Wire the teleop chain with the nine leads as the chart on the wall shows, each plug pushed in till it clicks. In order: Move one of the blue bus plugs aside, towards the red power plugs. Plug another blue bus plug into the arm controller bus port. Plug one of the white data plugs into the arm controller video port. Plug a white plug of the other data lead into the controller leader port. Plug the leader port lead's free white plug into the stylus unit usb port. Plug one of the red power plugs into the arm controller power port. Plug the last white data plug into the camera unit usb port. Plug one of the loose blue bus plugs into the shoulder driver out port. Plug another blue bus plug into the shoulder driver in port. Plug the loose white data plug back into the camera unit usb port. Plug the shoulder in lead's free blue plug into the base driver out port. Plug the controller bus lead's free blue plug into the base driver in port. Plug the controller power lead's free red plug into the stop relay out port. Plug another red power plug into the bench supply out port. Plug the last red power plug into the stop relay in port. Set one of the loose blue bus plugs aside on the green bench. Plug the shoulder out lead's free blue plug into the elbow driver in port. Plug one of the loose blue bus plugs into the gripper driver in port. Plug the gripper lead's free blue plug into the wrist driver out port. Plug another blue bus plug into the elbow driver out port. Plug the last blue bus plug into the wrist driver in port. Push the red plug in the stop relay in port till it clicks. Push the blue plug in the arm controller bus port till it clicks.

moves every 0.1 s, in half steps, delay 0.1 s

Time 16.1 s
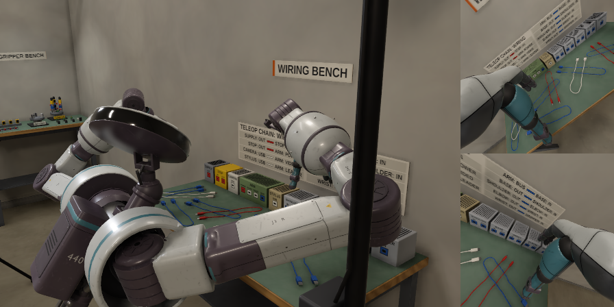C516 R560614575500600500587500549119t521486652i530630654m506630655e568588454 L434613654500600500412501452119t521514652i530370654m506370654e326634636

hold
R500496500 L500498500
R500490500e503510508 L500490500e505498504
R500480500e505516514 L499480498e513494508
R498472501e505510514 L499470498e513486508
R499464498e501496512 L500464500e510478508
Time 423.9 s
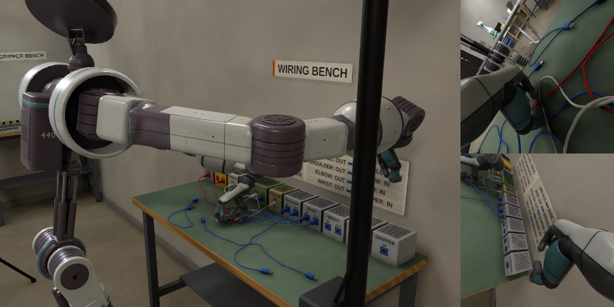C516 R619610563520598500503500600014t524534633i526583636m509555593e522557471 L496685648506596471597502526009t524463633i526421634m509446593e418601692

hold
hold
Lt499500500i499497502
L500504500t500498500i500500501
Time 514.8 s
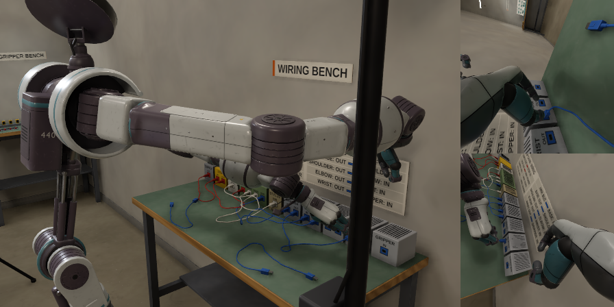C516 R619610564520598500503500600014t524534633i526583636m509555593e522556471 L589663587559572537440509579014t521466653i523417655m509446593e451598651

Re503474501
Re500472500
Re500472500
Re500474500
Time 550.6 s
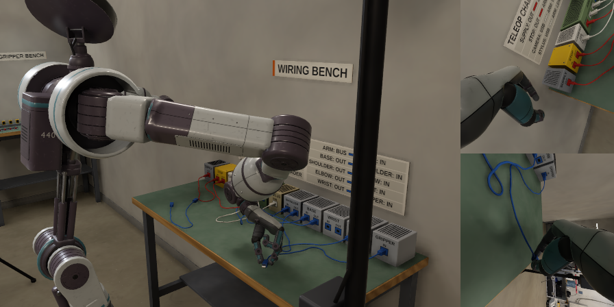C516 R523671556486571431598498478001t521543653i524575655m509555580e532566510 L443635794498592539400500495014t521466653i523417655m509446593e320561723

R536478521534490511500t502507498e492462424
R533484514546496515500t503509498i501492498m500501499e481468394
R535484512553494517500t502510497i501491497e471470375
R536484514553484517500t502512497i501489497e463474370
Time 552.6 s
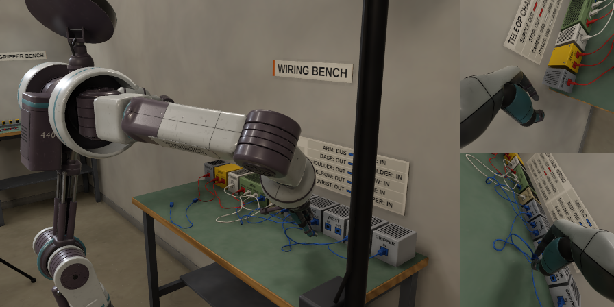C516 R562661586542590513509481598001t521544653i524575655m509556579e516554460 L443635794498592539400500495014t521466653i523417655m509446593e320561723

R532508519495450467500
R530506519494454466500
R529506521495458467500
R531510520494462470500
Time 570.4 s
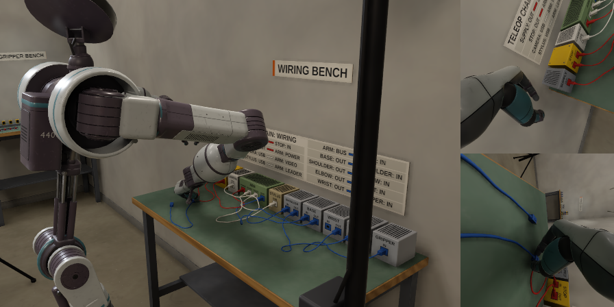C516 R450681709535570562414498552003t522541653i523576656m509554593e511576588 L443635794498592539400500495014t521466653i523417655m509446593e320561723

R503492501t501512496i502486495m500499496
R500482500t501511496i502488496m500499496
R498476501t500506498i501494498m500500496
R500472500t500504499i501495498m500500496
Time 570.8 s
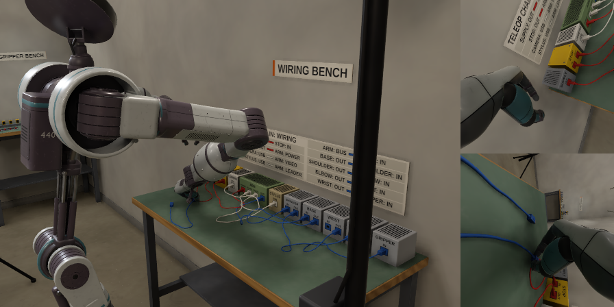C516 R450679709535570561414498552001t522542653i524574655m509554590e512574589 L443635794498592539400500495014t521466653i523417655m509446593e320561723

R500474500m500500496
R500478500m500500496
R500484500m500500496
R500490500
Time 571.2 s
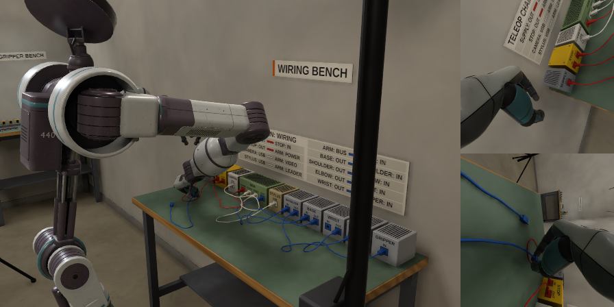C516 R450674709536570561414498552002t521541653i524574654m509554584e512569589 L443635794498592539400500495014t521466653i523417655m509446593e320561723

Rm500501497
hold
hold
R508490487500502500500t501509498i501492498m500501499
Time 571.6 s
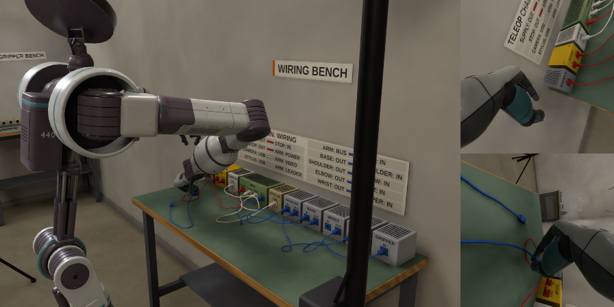C516 R450673709536570561414498552003t521541653i524574654m509555580e513568589 L443635794498592539400500495014t521466653i523417655m509446593e320561723

R520480469t501510498i501491498
R535476452498508501500e530472458
R545480438498512501500i501489497m500500499e535476448
R552488424498518501500i502489497e537484434
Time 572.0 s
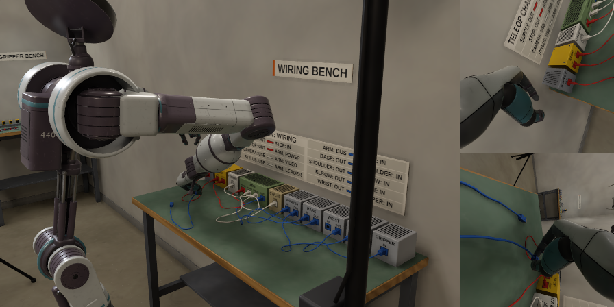C516 R455669702538571560416498555002t522543653i524574655m509556580e516565584 L443635794498592539400500495014t521466653i523417655m509446593e320561723

R558492415500522500500t501510497i502488496e539494423
R561492412500524500500t501513496i502486495e538494417
R561494412498524501500t502515495i503484494e534496414
R563494411498524501500t502517494i503482494e530496412
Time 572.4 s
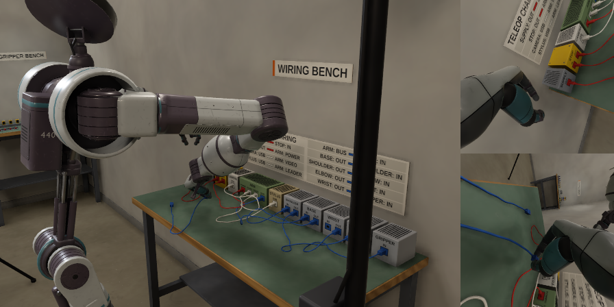C516 R468667684545572553426498567002t522543653i524574655m509556579e524562569 L443635794498592539400500495014t521466653i523417655m509446593e320561723

R563494411498524501500t502519493i503480493e527496412
R560494411498524501500t503521492i504478491e524496411
R560494411498524501500i504477491e520496409
R560494411500524500500t502520493e515496408
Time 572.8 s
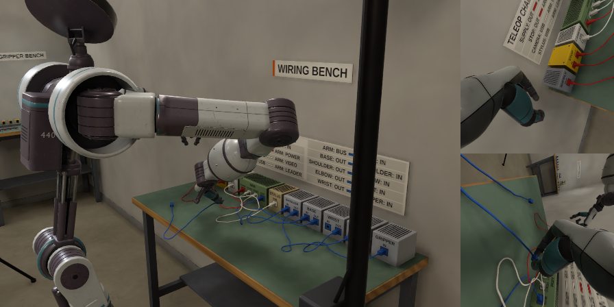C516 R481666666553573544438498578001t522544652i525574655m509556579e530562551 L443635794498592539400500495014t521466653i523417655m509446593e320561723

R559496409500524500500e512496407
R558496407498524501500e509502402
R556496409498526501500e503522387
R554498408498526501500e496524384
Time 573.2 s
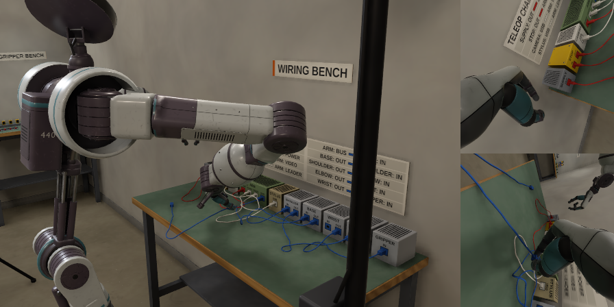C516 R494665647559573534452497587001t522544652i524574655m509556579e533561531 L443635794498592539400500495014t521466653i523417655m509446593e320561723

R553498404500526500500e490512393
R553496404500526500500t502517494i503480493
R550498403498526501500t502515495i503483494
R550500406498526501500t502517494i503481493e476518390
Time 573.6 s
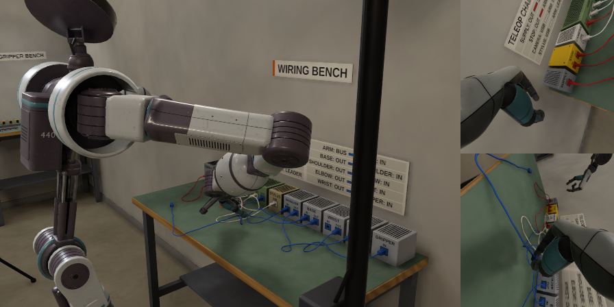C516 R505664627563574523469497595001t522544652i524574655m509556579e532564508 L443635794498592539400500495014t521466653i523417655m509446593e320561723

R553498406500526500500t503519494i504478492
R553500404500526500500t502517495i503480493
R557496406500524500500t502515495i503482494e470488409
R559498409498518501500t501508498i502489497m500500499e468478413
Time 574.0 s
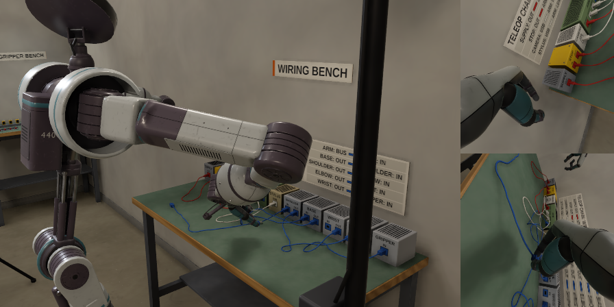C516 R517664607566575511486497599001t522543653i524574655m509556579e527566486 L444634794498592539400500495014t521466653i523417655m509446593e320561723

R568498415498512501500i502490497e463474414
R580496426498504501500e459472414
R590498434498494501500e459470422
R598500445499484503500e460476430
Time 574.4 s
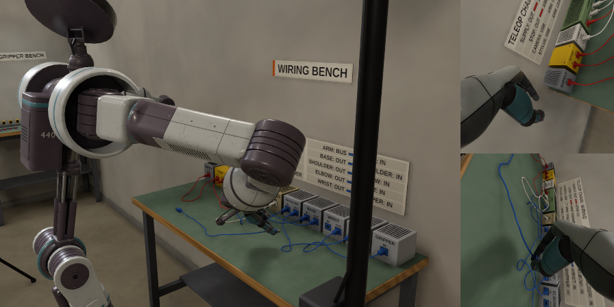C516 R532663591565575506492498600002t522543653i524574655m509556578e519561467 L443635794498592539400500495014t521466653i523417655m509446593e320561723

R605500455501476502500t501511497i502487496m500500501e465482441
R608498460501472502500t501513496i502485495
R611498464499472503500t501516495i502482494
R610496466499472503500t502518494i503480493
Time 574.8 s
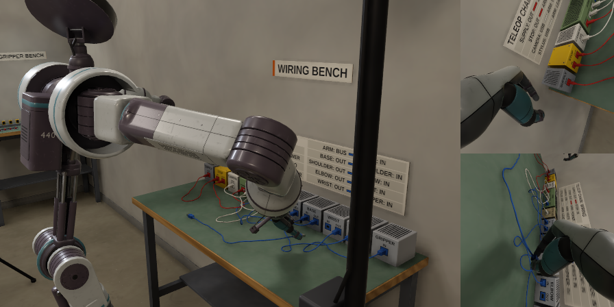C516 R553663582563576518475498597001t522543653i524574655m509556579e513557455 L443635794498592539400500495014t521466653i523417655m509446593e320561723

R610496466499470503500t502520493i504478492
R612498465499470503500t502521492i504478491e524464535
R611496468498472501500e524486535
R599502479497476502500e524508539
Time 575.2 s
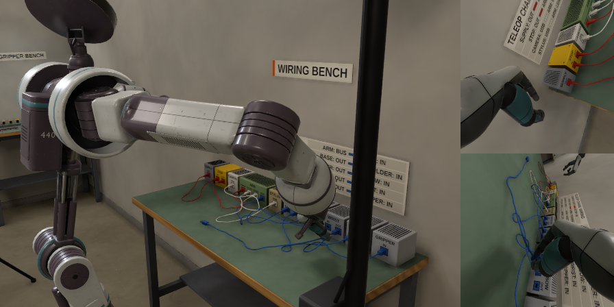C516 R575662576557576531456497590001t522544652i524574655m509556579e515550458 L443635794498592539400500495014t521466653i523417655m509446593e320561723

R588506491497480502500e526524543
R577500511498486501500e526518550
R564508519498490501500
R548504525500494500500
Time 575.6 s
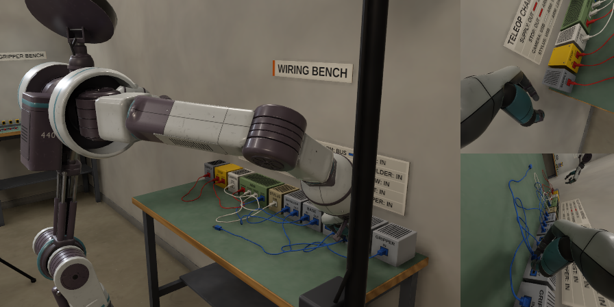C516 R592663576551578537444497583001t522544652i524574655m509556579e520553467 L443635794498592539400500495014t521466653i523417655m509446593e320561723

R535504522t502514496i503483494m500500499
R518502512499500498500t501511497i502486496
R506498506t501507498i501490497
Rt501508498
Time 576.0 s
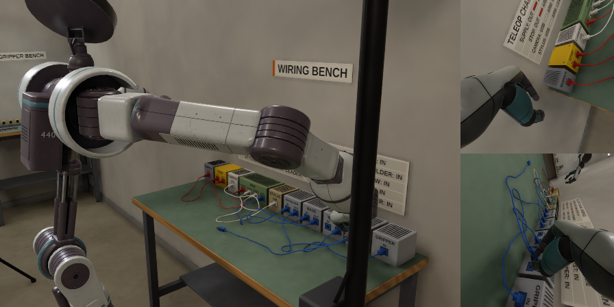C516 R599664580550578538442498582001t522543653i524574655m509556578e524555475 L444635795498592539400500495014t521466653i523417655m509446593e320561723

hold
hold
hold
hold
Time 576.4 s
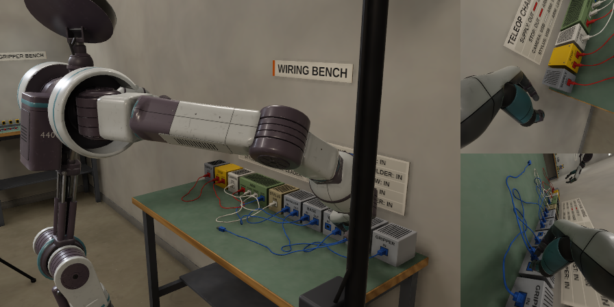C516 R598664580551577538442498582002t522542653i524574655m509556578e524555475 L443635794498592539400500495014t521466653i523417655m509446593e320561723

hold
hold
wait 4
R498514501504498495500
R499530503508496490500t501512497i502488496m500500501
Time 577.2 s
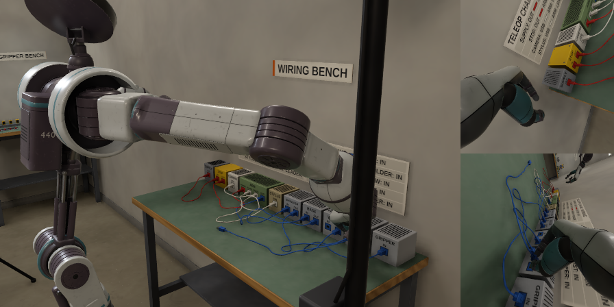C516 R599664580551577538442498582002t522542653i524574655m509556578e524555475 L443635794498592539400500495014t521466653i523417655m509446593e320561723

R498542501509496489500t501514496i503486495
R503536505509498489500t501512496i502487495
R507528507507498493500t501515495i502484494
R510520510t501513496i502485495m500500499
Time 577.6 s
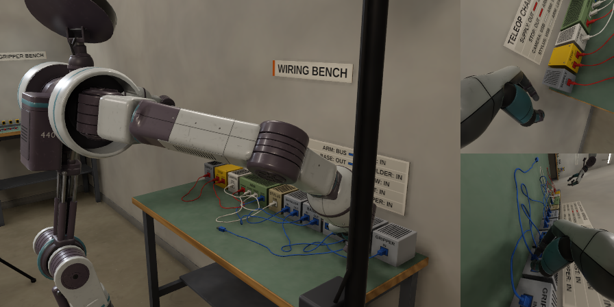C516 R599671581555571544440497580001t522543653i524574655m509556579e523563474 L443635794498592539400500495014t521466653i523417655m509446593e320561723

R507510507t500511497i502487496
R502504503
hold
R500500500501500497500
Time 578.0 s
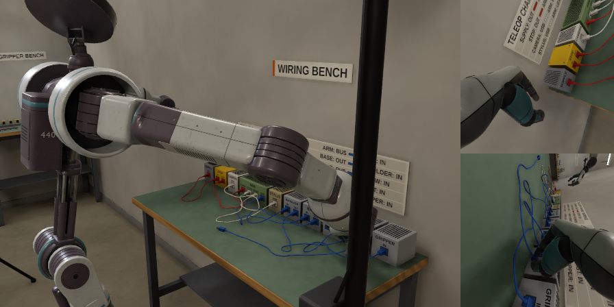C516 R600673582555570545440497580001t522543653i524574655m509556578e523566476 L443635795498592539400500495014t521466653i523417655m509446593e320561723

R500500500
hold
hold
Rt501513496i502486495m500500501
R502500499t501514496i502485495
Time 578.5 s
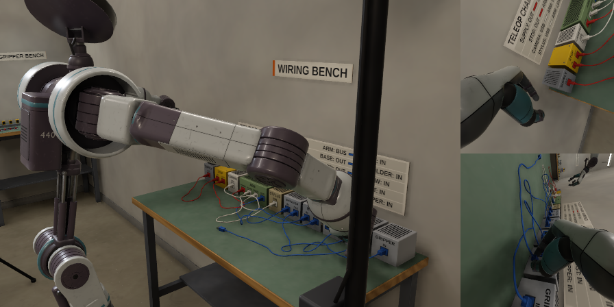C516 R600673582556569545440497580001t522543653i524574655m509556578e523566476 L443635794498592539400500495014t521466653i523417655m509446593e320561723

R504498499
R506498501
R505500504
hold
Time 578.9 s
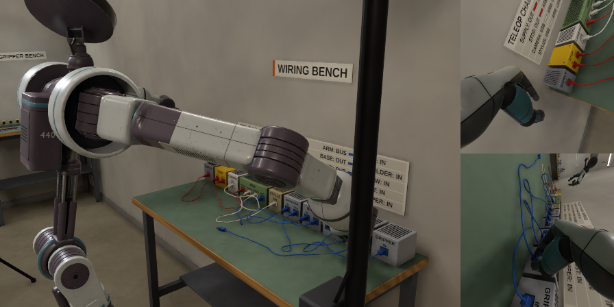C516 R601673582556569545440497580001t522543653i524574655m509556579e523566476 L443635794498592539400500495014t521466653i523417655m509446593e320561723

hold
hold
hold
hold
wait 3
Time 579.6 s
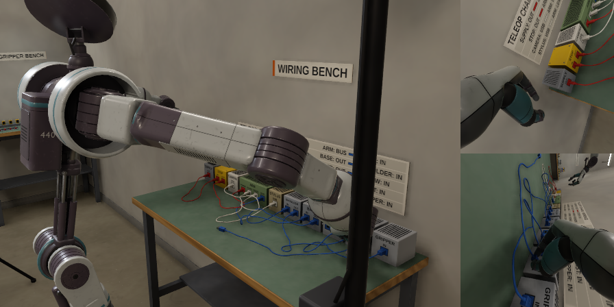C516 R601673583556569545440497580001t522543653i524574655m509556579e523566477 L443635794498592539400500495014t521466653i523417655m509446593e320561723

hold
R503500501
hold
R506498501
R504498502
R505498504
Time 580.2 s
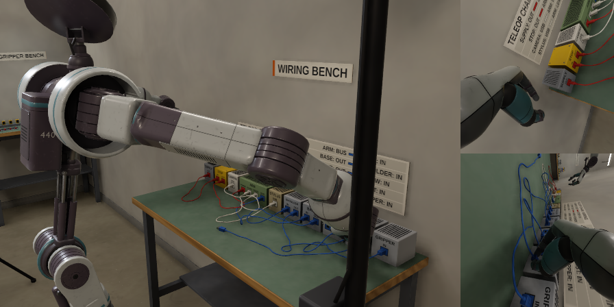C516 R602673583556570545440497580001t522543653i524574655m509556579e523566477 L443635794498592539400500495014t521466653i523417655m509446593e320561723

R505500504
R505500504
Rt502515495i503484494
R504500502t502519494i504480493
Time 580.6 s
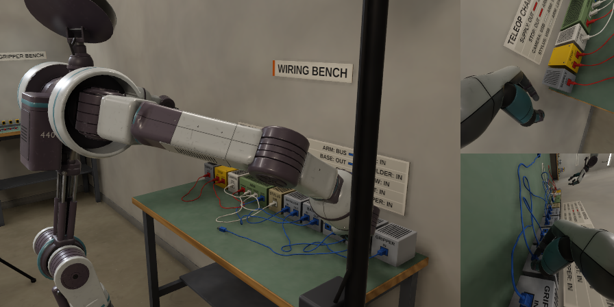C516 R602672583556570545440497580001t522543653i524574655m509556579e524567478 L443635794498592539400500495014t521466653i523417655m509446593e320561723

Rt502522492i504477491
Rt502526490i504474489
Rt503529488i505471487
Rt503531486i506468485
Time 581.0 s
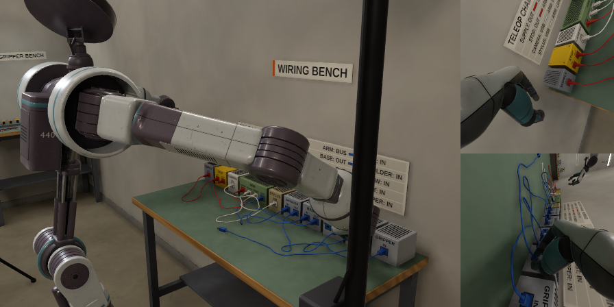C516 R602672583556570545440497580001t522543653i524573655m509556579e524567478 L443635794498592539400500495014t521466653i523417655m509446593e320561723

R503500501t503531487i506468486
R499500498t503530487
R497500495t503529488i505469486
R496502493t503528489i505470487
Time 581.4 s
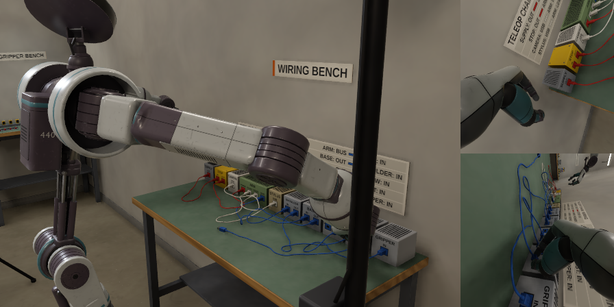C516 R602672583556570545440497580000t522544652i525574655m509556579e524566478 L443635794498592539400500495014t521466653i523417655m509446593e320561723

Rt503521492i503476490m500501499
Rt502514496i501482494m500501498
R503500501t502511496i502485495
R505500504
